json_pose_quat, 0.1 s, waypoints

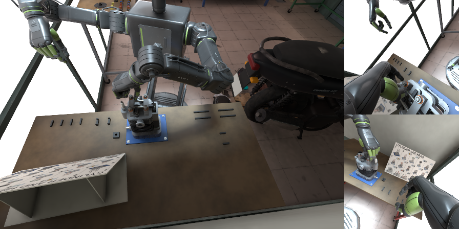R 405 -269 1093, -9 23 -97, 94 35 0, 11, tips 15 28 124, 15 66 126, 7 43 74, -10 40 66, -21 39 59. L 471 13 1024, 1 0 -100, 5 100 0, 11, tips 15 -28 124, 15 -66 126, 6 -43 74, -10 -41 66, -22 -39 60. Base. Camera 822 246 1498, -54 -10 -83, -24 97 3
{"right": {"position": [0.405, -0.269, 1.093], "rotation": [0.103, -0.566, -0.815, -0.068], "gripper": 0.011, "thumb": [0.015, 0.028, 0.124], "index": [0.015, 0.066, 0.126], "middle": [0.007, 0.043, 0.074], "ring": [-0.010, 0.040, 0.066], "little": [-0.021, 0.039, 0.059]}, "left": {"position": [0.471, 0.013, 1.024], "rotation": [0.005, 0.023, 1.000, 0.001], "gripper": 0.011, "thumb": [0.015, -0.028, 0.124], "index": [0.015, -0.066, 0.126], "middle": [0.006, -0.043, 0.074], "ring": [-0.010, -0.041, 0.066], "little": [-0.022, -0.039, 0.060]}, "base": [0.000, 0.000, 0.000]}

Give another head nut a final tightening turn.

{"right": {"position": [0.405, -0.268, 1.093], "rotation": [0.101, -0.568, -0.814, -0.068], "gripper": 0.012, "index": [0.015, 0.065, 0.126], "middle": [0.006, 0.043, 0.074], "little": [-0.021, 0.040, 0.059]}, "left": {"position": [0.474, 0.014, 1.042], "rotation": [0.005, 0.020, 1.000, 0.000], "gripper": 0.012, "thumb": [0.016, -0.028, 0.124], "index": [0.015, -0.065, 0.126], "middle": [0.007, -0.043, 0.073], "little": [-0.021, -0.039, 0.059]}}
